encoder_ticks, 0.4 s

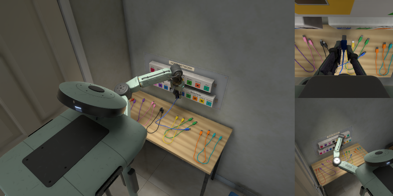R joints -46 104 78 89 -96 -93 -44, 811 2 203, 20 0 -98, 0 -100 0, 15. Torso joints 589. Base. Camera -167 -499 1123, 59 48 -65, 59 -81 -6
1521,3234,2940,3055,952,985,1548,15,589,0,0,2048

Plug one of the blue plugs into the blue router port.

1529,3233,2942,3041,957,986,1556,0,589,0,0,2048
